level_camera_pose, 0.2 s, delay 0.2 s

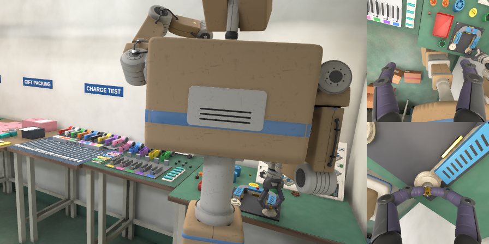R 402 529 968, 0 100 0, 96 0 28, 9, tips 0 -13 129, 0 12 130. L 71 100 1142, 0 100 0, 99 0 -15, 126, tips 0 75 146, 0 -74 147. Base. Camera 558, 1 18 98, 100 -7 0
R601632492500600500596500528009t500500500i500500500 L518525536500600500599500485126t500500500i500500500 B500500500

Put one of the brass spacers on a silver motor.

R601632492500600500596500529019t500495500i500505500
